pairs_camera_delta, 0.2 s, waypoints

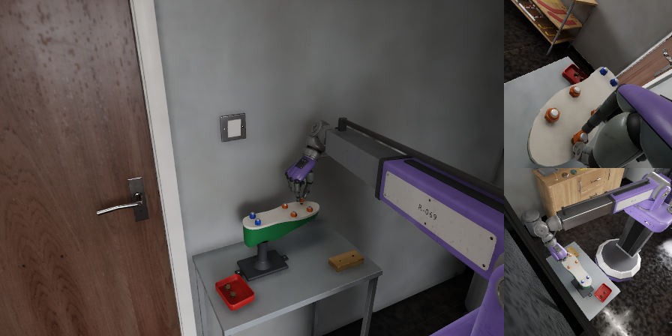R 168 99 1097, 6 90 43, -82 30 -50, 0, tips 15 33 122, 16 61 122, 7 33 70, -8 29 64, -17 31 57. Base. Camera 755, -2 -91 -41

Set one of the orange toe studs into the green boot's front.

position x=+1 y=+4 z=+2 rotation rx=-0.5 ry=+0.1 rz=-0.1 thumb thumb_x=+1 thumb_y=+11 thumb_z=-4 index index_x=+1 index_y=-11 index_z=-3 middle middle_x=+0 middle_y=+0 middle_z=+1 ring ring_x=+0 ring_y=+0 ring_z=-2 little little_x=+1 little_y=+0 little_z=+1 | base forward=+0 left=+0 turn_left=+0.0
